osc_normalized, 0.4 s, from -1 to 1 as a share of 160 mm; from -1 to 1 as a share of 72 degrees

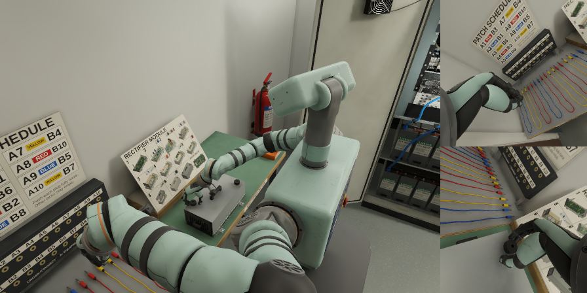R 455 -45 119, 0 -2 -100, 88 48 -1, 36, tips 13 15 104, 19 63 105, 5 63 105. L 300 442 463, 0 0 -100, -99 -17 0, 0, tips 13 -35 104, 20 -41 105, 5 -41 105. Base. Camera -121 598 995, 46 -69 -57, -85 -53 -4

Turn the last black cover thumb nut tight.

[0.000, -0.017, 0.001, -0.006, -0.001, 0.636, 0.12, 0.000, 0.000, 0.000, 0.000, 0.000, 0.000, 0.000, 0.000, 0.000, 0.000, -0.002, 0.001, 0.000, 0.000, 0.000, 1.00, 0.000, 0.000, 0.000, 0.000, 0.000, 0.000, 0.000, 0.000, 0.000, 0.000, 0.000, 0.000]
